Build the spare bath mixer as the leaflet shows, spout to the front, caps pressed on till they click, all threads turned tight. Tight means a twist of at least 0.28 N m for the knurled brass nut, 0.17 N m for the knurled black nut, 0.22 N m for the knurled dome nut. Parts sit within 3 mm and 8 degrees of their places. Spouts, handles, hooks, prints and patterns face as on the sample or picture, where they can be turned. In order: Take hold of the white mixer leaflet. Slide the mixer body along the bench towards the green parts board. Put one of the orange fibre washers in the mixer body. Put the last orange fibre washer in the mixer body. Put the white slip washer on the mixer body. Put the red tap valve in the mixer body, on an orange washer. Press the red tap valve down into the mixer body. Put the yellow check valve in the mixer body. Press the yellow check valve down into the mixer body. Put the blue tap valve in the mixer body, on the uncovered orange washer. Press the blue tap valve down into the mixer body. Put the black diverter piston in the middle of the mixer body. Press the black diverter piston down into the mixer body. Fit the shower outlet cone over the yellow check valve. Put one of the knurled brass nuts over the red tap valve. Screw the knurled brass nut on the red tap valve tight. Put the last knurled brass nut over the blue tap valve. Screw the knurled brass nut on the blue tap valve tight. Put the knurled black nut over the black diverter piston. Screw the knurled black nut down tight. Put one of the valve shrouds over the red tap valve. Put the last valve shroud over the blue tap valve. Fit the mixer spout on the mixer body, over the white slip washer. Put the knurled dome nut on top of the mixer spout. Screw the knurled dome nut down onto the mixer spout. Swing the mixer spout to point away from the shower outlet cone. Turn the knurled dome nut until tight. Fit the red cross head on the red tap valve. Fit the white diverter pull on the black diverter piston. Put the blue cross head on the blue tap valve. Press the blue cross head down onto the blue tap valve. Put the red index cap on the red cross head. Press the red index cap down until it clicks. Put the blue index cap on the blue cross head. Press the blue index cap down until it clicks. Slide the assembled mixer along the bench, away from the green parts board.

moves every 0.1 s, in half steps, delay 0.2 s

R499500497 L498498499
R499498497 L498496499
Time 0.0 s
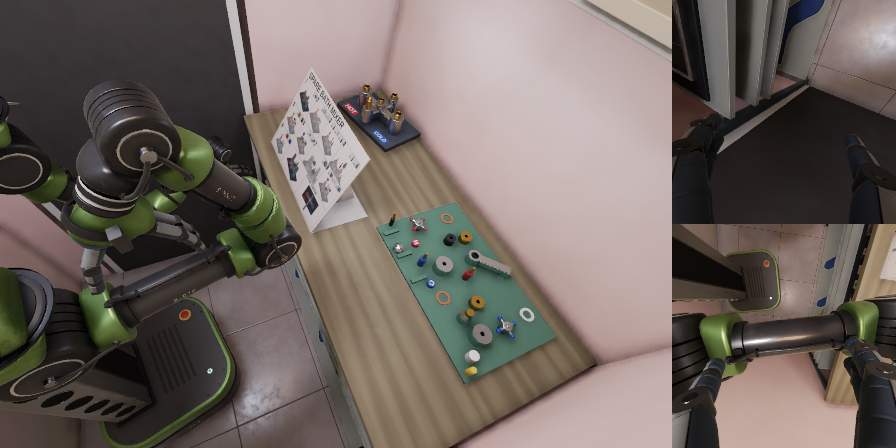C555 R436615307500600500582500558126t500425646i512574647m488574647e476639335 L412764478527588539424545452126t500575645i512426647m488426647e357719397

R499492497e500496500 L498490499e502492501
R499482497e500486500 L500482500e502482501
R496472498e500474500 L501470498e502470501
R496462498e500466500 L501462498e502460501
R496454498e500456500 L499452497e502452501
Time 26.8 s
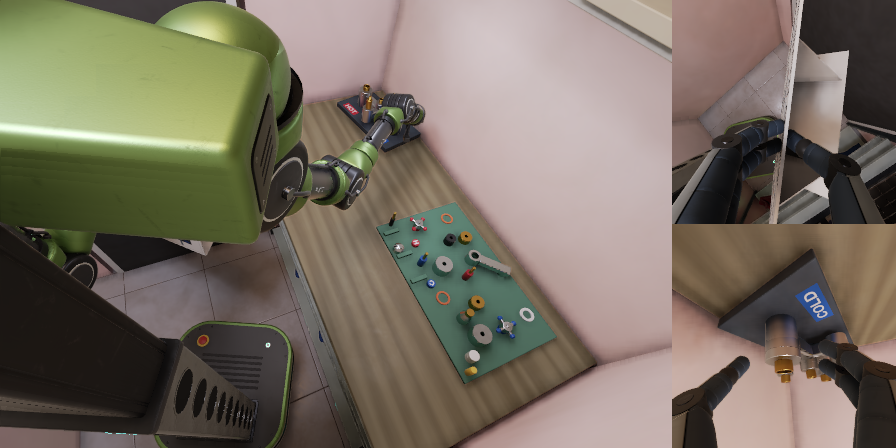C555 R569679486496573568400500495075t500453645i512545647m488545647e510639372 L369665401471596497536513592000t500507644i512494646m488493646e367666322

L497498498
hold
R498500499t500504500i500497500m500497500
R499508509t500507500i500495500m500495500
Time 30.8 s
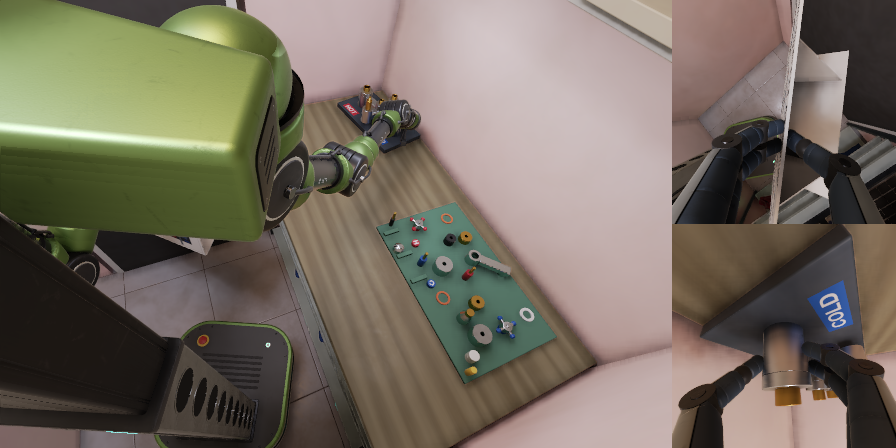C555 R569688488496574567400500494020t500484640i512515643m488527646e510639372 L369665401471596497536513592000t500507644i512494646m488493646e367666322

R500500411500502500500t500507500i500490498m500490498
R498500424500502500500t500485512i500508507m500509508
R499498450t500487510i500506506m500507506
Rt500491507i500503504m500504504
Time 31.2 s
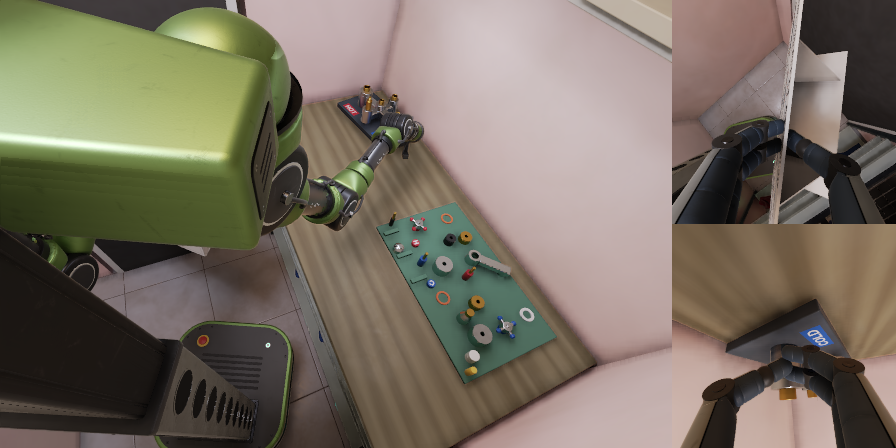C555 R569687474497573568400500495000t500500635i512505641m488506640e507647362 L369664401471596497536513592000t500507644i512494646m488493646e367666322

Rt500500502i500498501m500498501
Rt500503501i500496501m500496501
Rt500504500i500495500m500496500
R497496500t500495500i500505500m500504500
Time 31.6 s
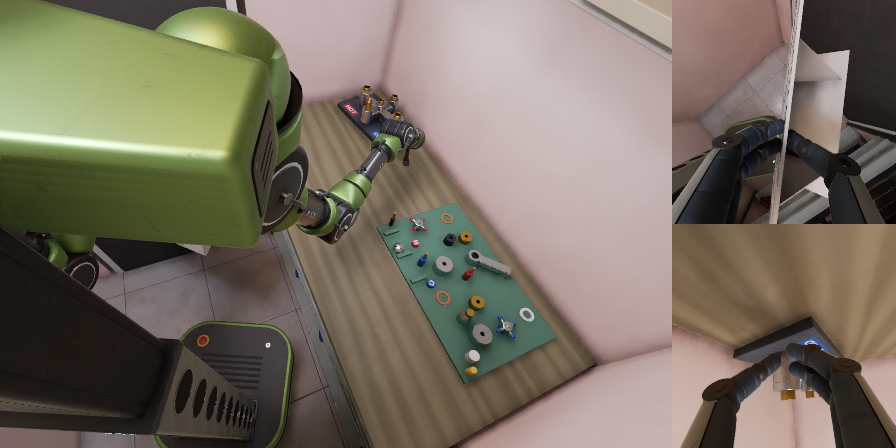C555 R569687468498573568400501496005t500489645i512510646m488511646e505651357 L369665401471596498536513592000t500507644i512494646m488493646e367666322

R497488510500496497500t500485500i500515500m500514500
R498478520501492496500t500477500i500523500m500522500
R496470529500490493500t500474500i500527500m500526500
R495468534500490493500t500474500i500528500m500527500
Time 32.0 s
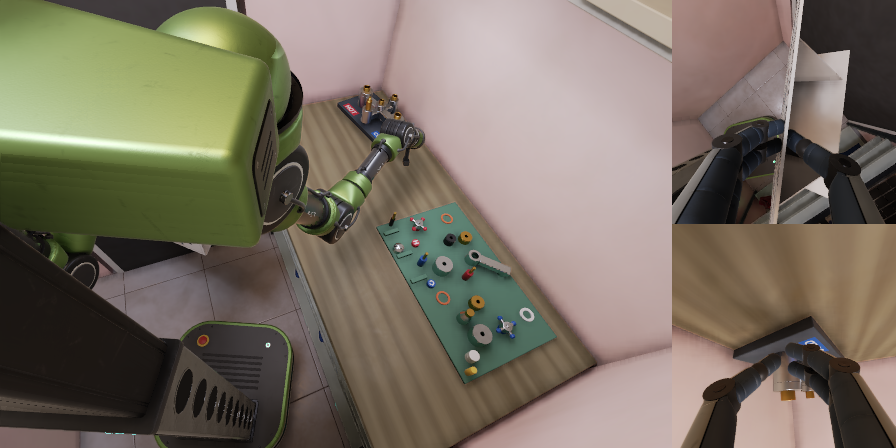C555 R569687469497573568400501495018t500481646i512516647m488517647e505650358 L369665401471596497536513592000t500507644i512494646m488493646e367666322

R494466535500488493500t500480500i500521500m500521500
R494468535499488494500i500513499
R495466534500488493500
R495468534500490493500
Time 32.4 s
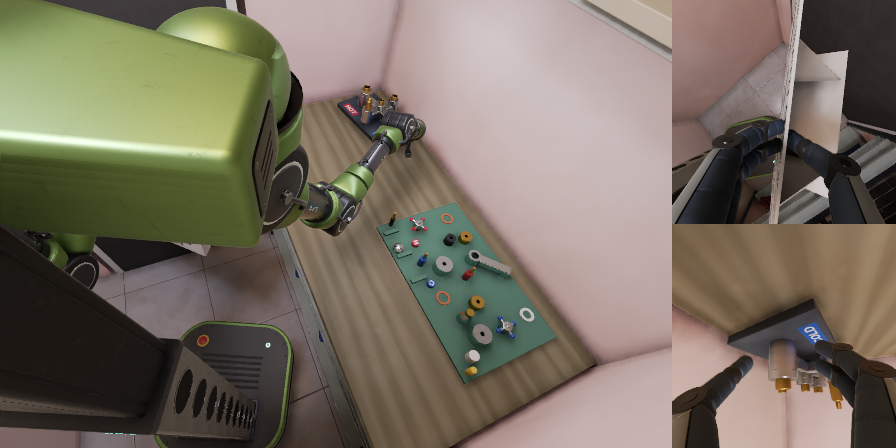C555 R568683474496574568401505490073t500454646i512544647m488544647e506648362 L369665401471596497536513592000t500507644i512494646m488493646e367666322

R497466535500490493500
R495468534500488493500
R495466534500488493500
R495468534499488494500
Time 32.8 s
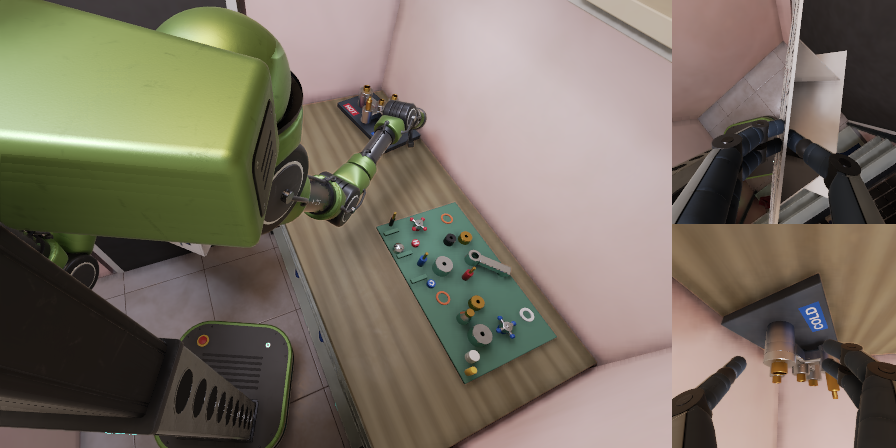C555 R568678480495574567402508483083t500449646i512550646m488549647e508644366 L369665401471596497536513592000t500507644i512494646m488493646e367666322

R495466534500490493500
R495468531499490494500t500498500i500502501m500503500
R496476522499492494500i500502501
R497486510500496497500i500501500
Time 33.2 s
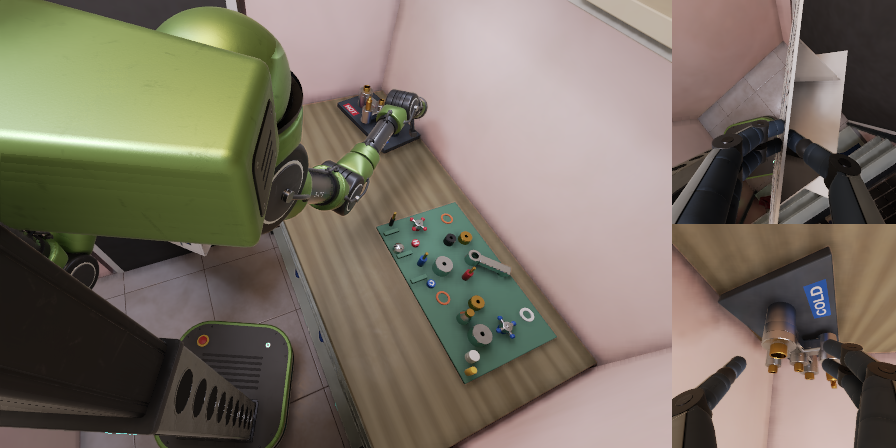C555 R567673486493574566404512476083t500449646i512550646m488549647e510640371 L369665401471596497536513592000t500507644i512494646m488493646e367666322

hold
hold
hold
hold
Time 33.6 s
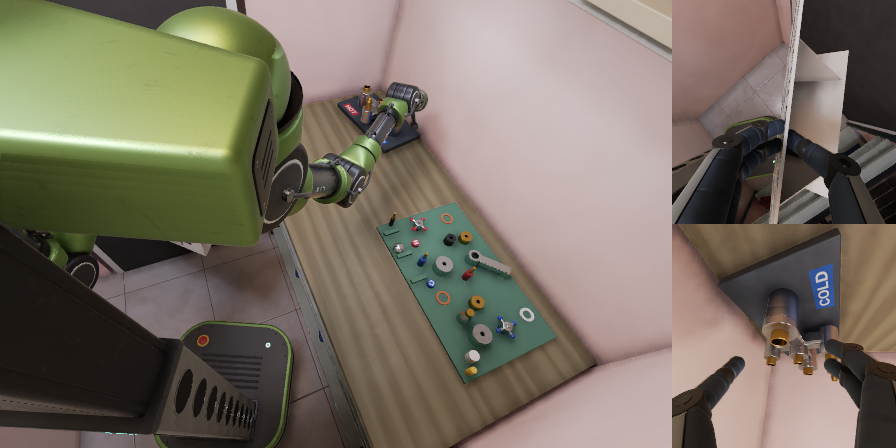C555 R567670490492575566405514473087t500448646i512552647m488552647e511637373 L369665401471596497536513592000t500507644i512494646m488493646e367666322

hold
R500500497
hold
hold
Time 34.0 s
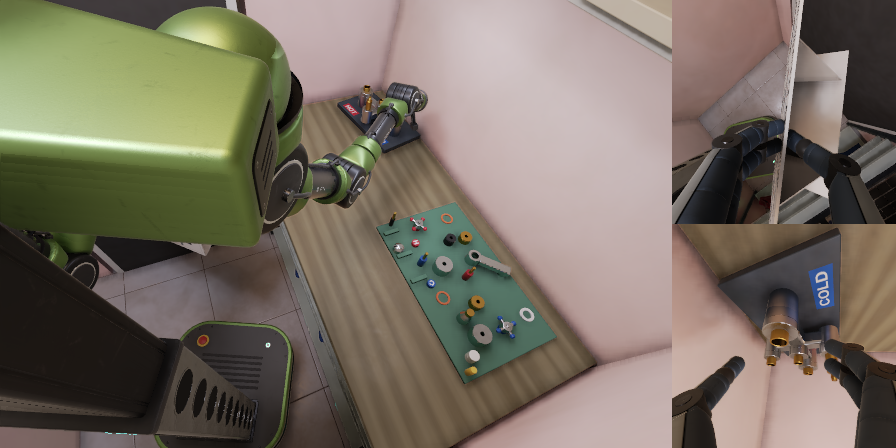C555 R567670489493575566405514473087t500448646i512552647m488552647e511637373 L369665401471596497536513592000t500507644i512494646m488493646e367666322

hold
R498498499
R498508499e502506504 L498508499e501510506
R498524499e502522504 L498524499e501526506
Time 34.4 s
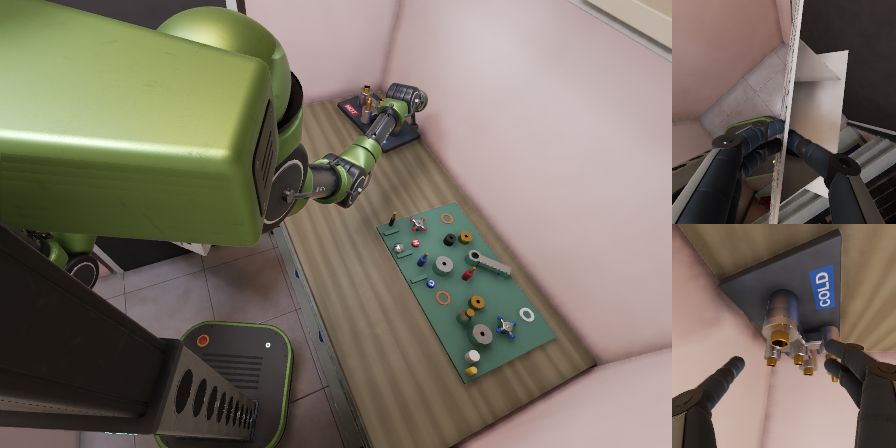C555 R567671489493575566405514473087t500448646i512552647m488552647e511637373 L369665401471596497536513592000t500507644i512494646m488493646e367666322

R500540497e500540503 L500540497e500542503
R500546497e500548503 L500546497e501550506
R498540499e500544503 L500540497e501546506
L498524499e501530506
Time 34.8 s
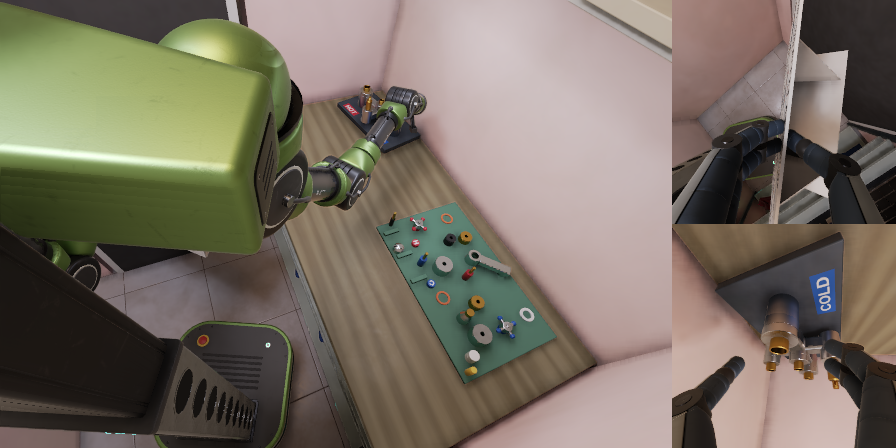C555 R567674490492575566405514473087t500448646i512552647m488552647e511640373 L369668401471596497536513592000t500507644i512494646m488493646e367669322

R497508498
hold
R498498496 L498498496
hold
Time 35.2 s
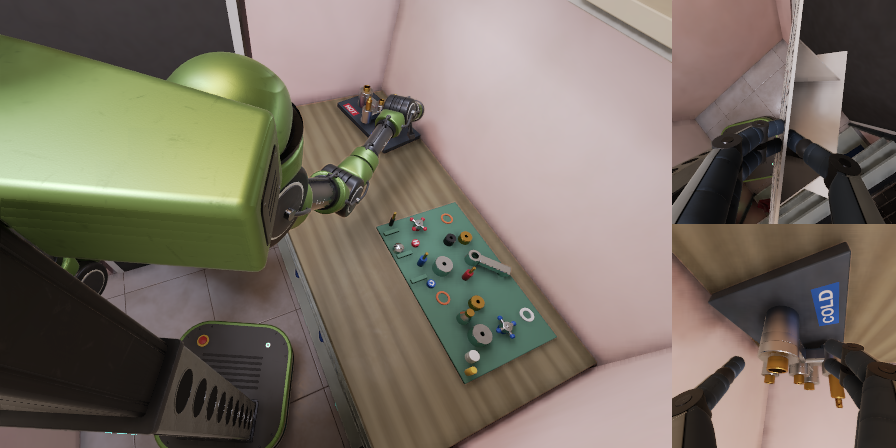C555 R567680490493575566405514473087t500448646i512552647m488552647e511646373 L369674401471596498536513592000t500507644i512494646m488493646e367675322

hold
hold
R497508508i500499500
R496518516t500508500i500493500m500494500
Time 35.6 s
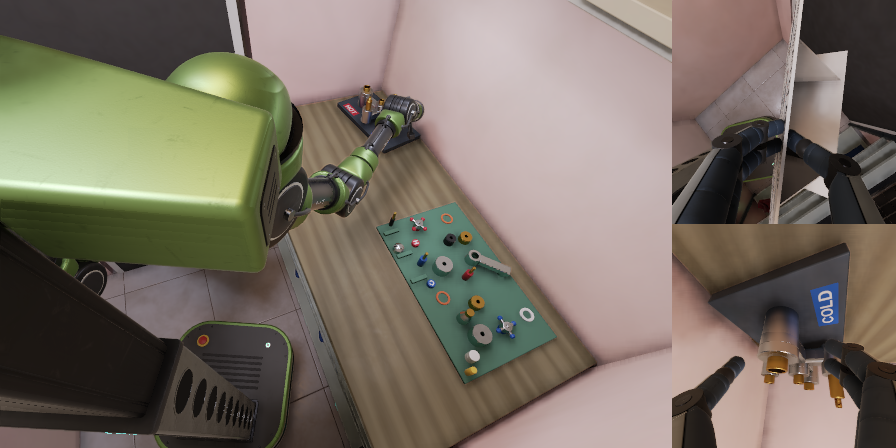C555 R567680490493575566405514473087t500448646i512552647m488552647e511646373 L369674401471596497536513592000t500507644i512494646m488493646e367675322

R494528525t500502500i500497500m500498500
R495530528t500508500i500493500m500493500
R493532527t500498500i500501500m500500499
R493530527m500501500
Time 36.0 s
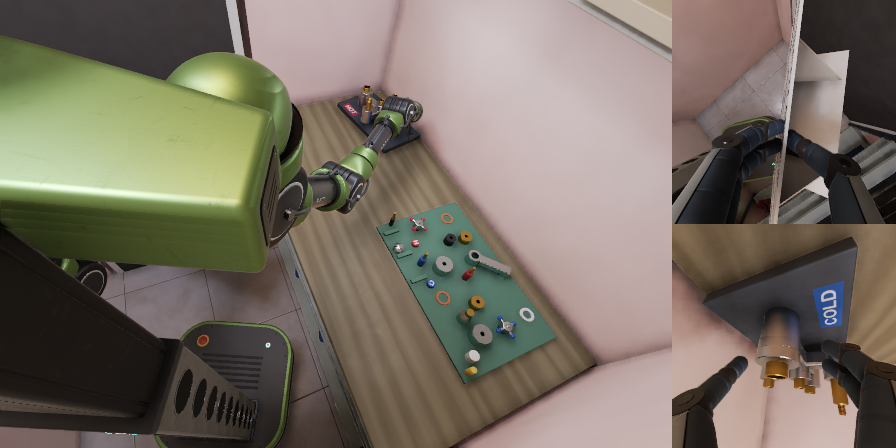C555 R567682492492575566405514473080t500452646i512548647m488549647e511644375 L369674401471596498536513592000t500507644i512494646m488493646e367675322

R494530525
R495526524
R497518515
hold
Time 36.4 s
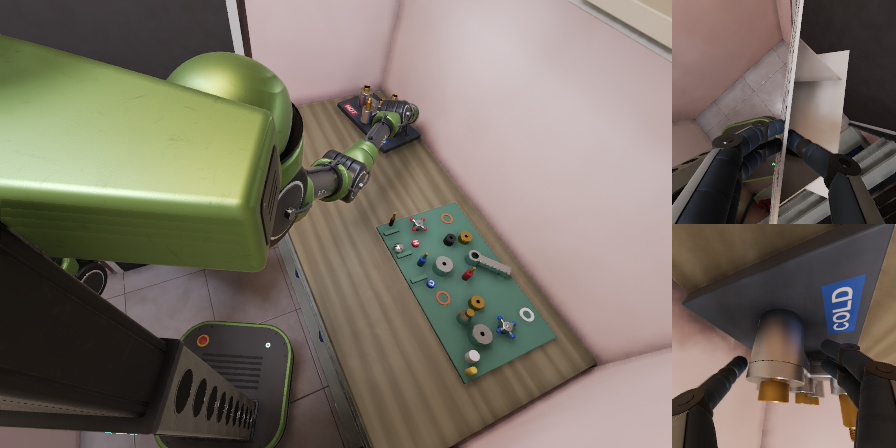C555 R566688497492575566405514473081t500450646i512548647m488549647e512639380 L369674401471596497536513592000t500507644i512494646m488493646e367675322

hold
Rt500503500i500496500m500496500
Ri500495500
Rt500504500i500495500m500496500
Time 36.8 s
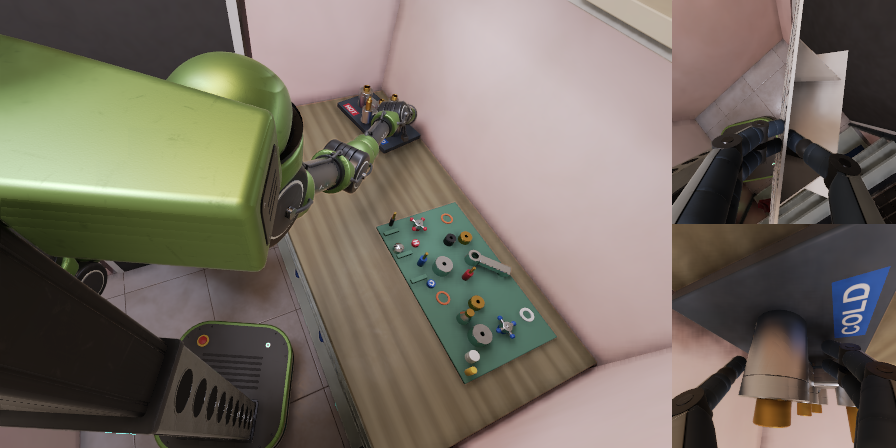C555 R566691499492575566405514473082t500450646i512548647m488549647e513635383 L369674401471596497536513592000t500507644i512494646m488493646e367675322

Rt500504500i500495500m500495500
Rt500504500i500495500
Rt500504500i500495500m500495500 Lt500478489i500525484m500525484
Rt500504500i500495500m500495500
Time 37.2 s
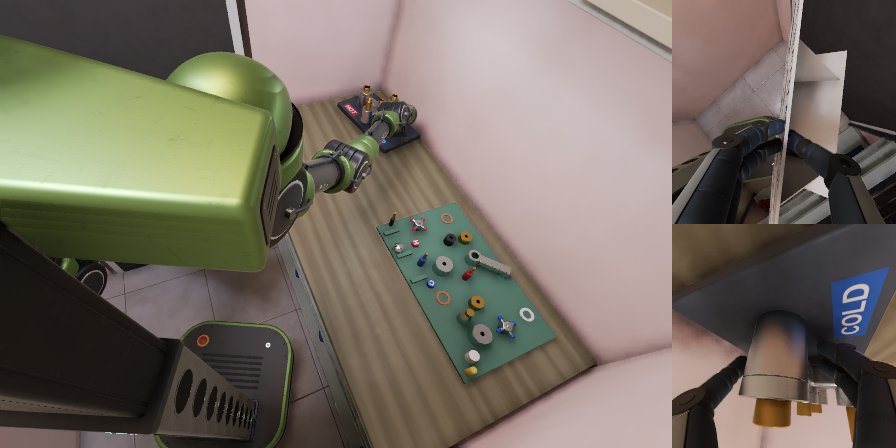C555 R566691499492575566405514473073t500454646i512543647m488545647e513635383 L369674401471596497536513592000t500507644i512494646m488493646e367675322

Rt500504500i500495500m500495500
Rt500505500i500495500m500495500
Rt500505500i500495500m500495500
Rt500505500i500495500m500495500
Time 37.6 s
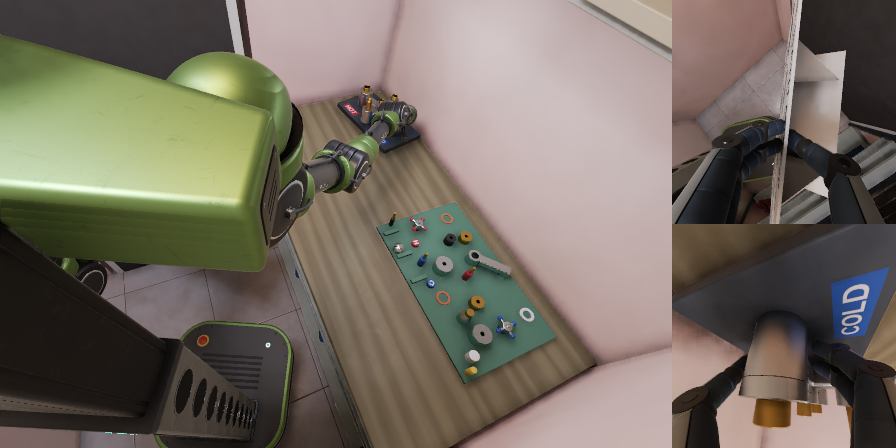C555 R566691499492575566405514473062t500459646i512537647m488539647e513635383 L369674401471596497536513592000t500508645i512494646m488493646e367675322

Rt500505500i500495500m500495500
Rt500506500i500495500m500495500
Rt500506500i500495500m500495500
Rt500506500i500495500m500499500
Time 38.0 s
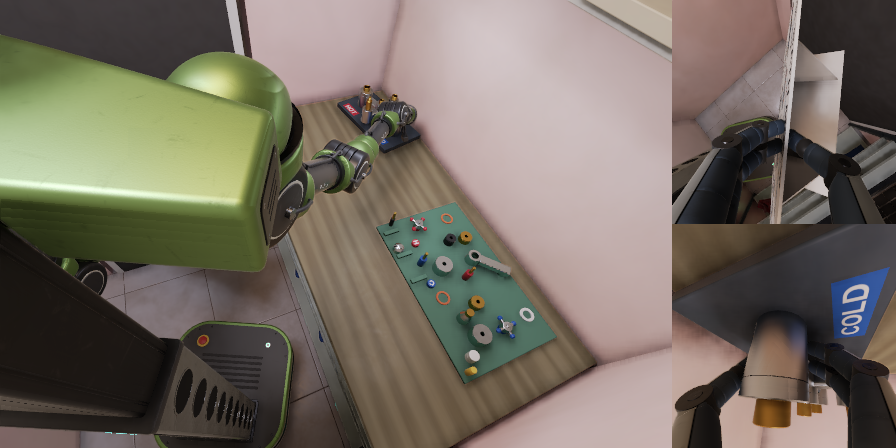C555 R566691499492575566405514473051t500465646i512532647m488533647e513635383 L369674401471596497536513592000t500508645i512494645m488494645e367675322

Rt500501500i500498500
Rt500513496i500491497m500489497
Rt500525491i500481494m500479494
Rt500533485i500474491m500472491
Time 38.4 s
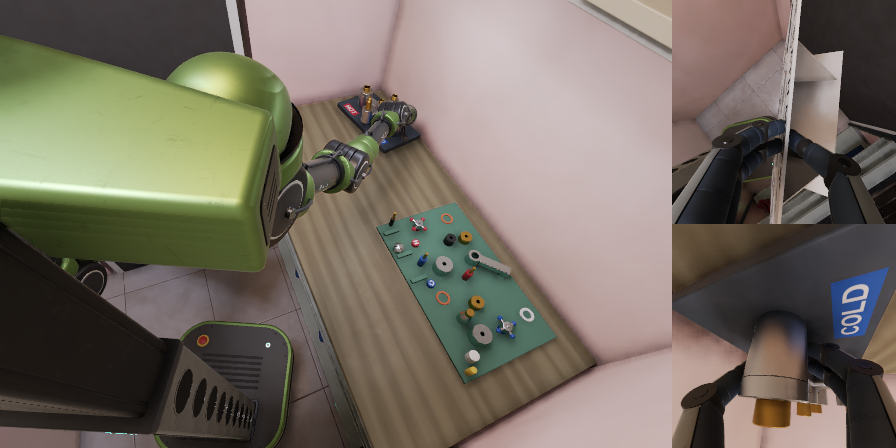C555 R566691499492575566405514473044t500469646i512528647m488532647e513635383 L369674401471596497536513592000t500508645i512494645m488494645e367675322

Rt500531486
Rt500530487 Lt500477488i500524485m500524486
Rt500529488i500474491
hold
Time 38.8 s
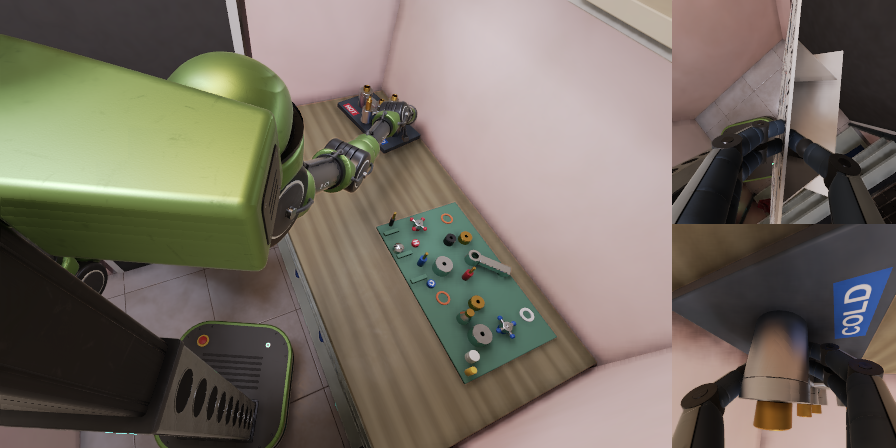C555 R566691500491575566405513472039t500473644i512527646m488531646e514635383 L369674401471596497536513592000t500508645i512494645m488494645e367675322

R498494496
hold
R499494492
R500492480502506497500
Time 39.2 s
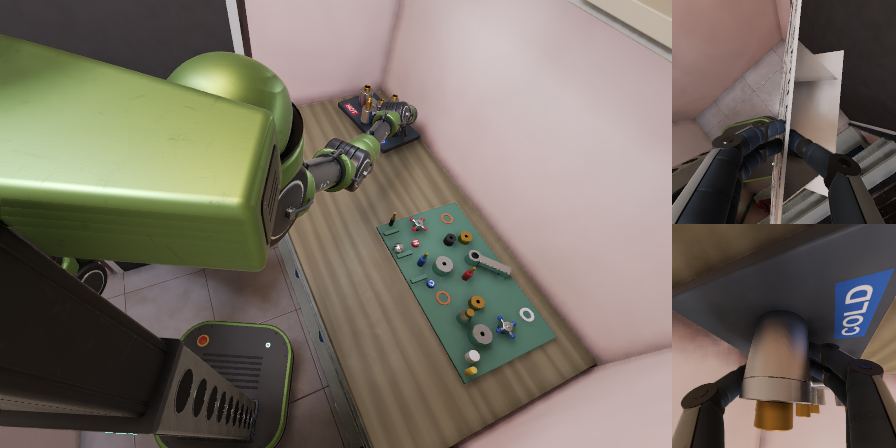C555 R566691500491575566405513472038t500474644i512527646m488530646e514635383 L369674401471596497536513592000t500508645i512494645m488494645e367675322

R499492470
R501492461502508497500
R502492457501508496500
R503490455
